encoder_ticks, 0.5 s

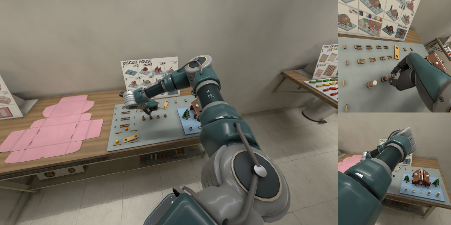R joints 93 46 -118 96 59 -90 135, 551 -298 82, 1 -2 -100, 21 -98 3, 2, tips 15 32 125, 17 54 126, 6 44 67, -10 40 59, -22 41 54. Torso joints 713. Base. Head -43 49. Camera 111 -58 631, 48 -45 -75, -68 -73 0
3104,2573,707,3143,2723,1025,3580,2,15,32,125,17,54,126,6,44,67,-10,40,59,-22,41,54,713,0,0,2048,1559,2602

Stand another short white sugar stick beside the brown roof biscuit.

3155,2722,690,3300,2729,952,3650,0,16,40,122,18,46,123,6,44,65,-10,41,58,-21,41,53,712,0,0,2048,1560,2602
